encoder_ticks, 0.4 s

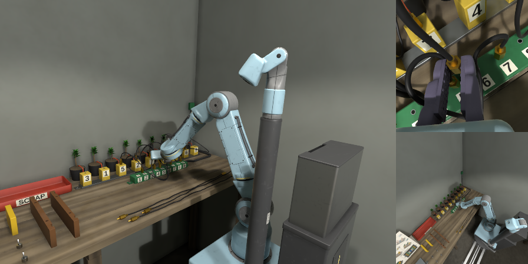R joints -8 19 4 121 -124 41 -54, 611 8 89, 79 -37 -49, -42 -91 1, 13. Torso joints 326. Base. Camera -342 725 510, 68 -69 -23, -70 -71 5
1961,2268,2098,3425,637,2519,1429,13,326,0,0,2048

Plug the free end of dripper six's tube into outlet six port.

1991,2276,2094,3448,567,2510,1487,0,326,0,0,2048
